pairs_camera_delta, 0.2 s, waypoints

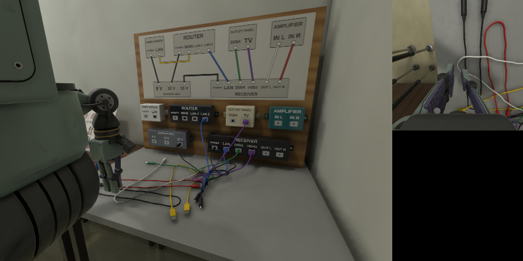R -244 161 527, 2 97 25, 35 -24 91, 15. Base. Camera 1130, -2 -97 -25

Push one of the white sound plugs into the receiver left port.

position x=-1 y=+19 z=+6 rotation rx=+0.0 ry=+0.2 rz=+0.2
